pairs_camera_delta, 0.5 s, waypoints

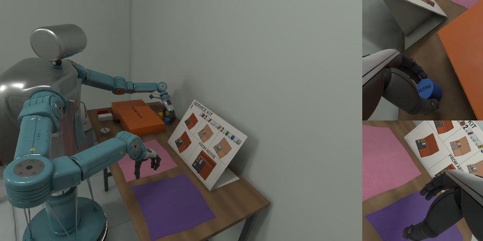R -144 208 882, -12 88 47, 63 -30 72, 70, tips 15 4 124, 21 89 125, 4 90 125. L -92 -8 1475, -12 88 47, -71 -40 58, 45, tips 15 -17 124, 21 -77 125, 4 -77 125. Base. Camera 730, 12 -88 -47

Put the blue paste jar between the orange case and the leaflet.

R: position x=+0 y=+0 z=+0 grip=-1 thumb thumb_x=+0 thumb_y=+0 thumb_z=+0 index index_x=+0 index_y=-1 index_z=+0 middle middle_x=+0 middle_y=+0 middle_z=+0 | L: position x=+0 y=+0 z=+0 grip=-13 thumb thumb_x=+0 thumb_y=-8 thumb_z=-1 index index_x=+0 index_y=+8 index_z=+0 middle middle_x=+0 middle_y=+8 middle_z=+0 | base forward=+0 left=+0 turn_left=+0.0
